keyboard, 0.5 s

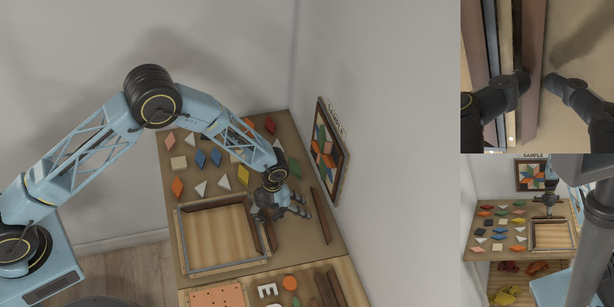R 86 1343 872, -1 100 0, 98 1 20, 12, tips 0 -19 176, 30 124 157, 0 17 178, -30 124 157. Base. Camera 1376, -3 76 65, 100 4 0

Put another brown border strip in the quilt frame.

> x12 thumb 0 8 0 middle 0 -9 0
